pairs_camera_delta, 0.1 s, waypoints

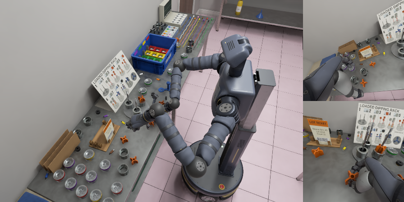R 7 144 1570, -27 87 40, -78 -44 45, 17, tips 15 32 123, 23 63 125, 7 65 125, -9 41 58, -21 40 52. L -66 142 1218, 5 60 80, 99 6 -11, 80, tips 15 1 124, 23 -94 125, 6 -94 125, -10 -40 66, -21 -39 59. Base. Camera 1305, -4 -67 -74

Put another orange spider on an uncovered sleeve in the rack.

R: position x=-8 y=-32 z=-24 rotation rx=-0.1 ry=+0.1 rz=+0.4 grip=-15 thumb thumb_x=+2 thumb_y=+18 thumb_z=-6 index index_x=-1 index_y=-10 index_z=-3 middle middle_x=-2 middle_y=-10 middle_z=-4 ring ring_x=+0 ring_y=+0 ring_z=+0 little little_x=+0 little_y=+0 little_z=+0 | L: position x=+1 y=+0 z=+0 rotation rx=+0.3 ry=-0.2 rz=-0.1 grip=+1 thumb thumb_x=+0 thumb_y=+0 thumb_z=+0 index index_x=+0 index_y=+0 index_z=+0 middle middle_x=+0 middle_y=-1 middle_z=+0 ring ring_x=+0 ring_y=+0 ring_z=+0 little little_x=+0 little_y=+0 little_z=+0
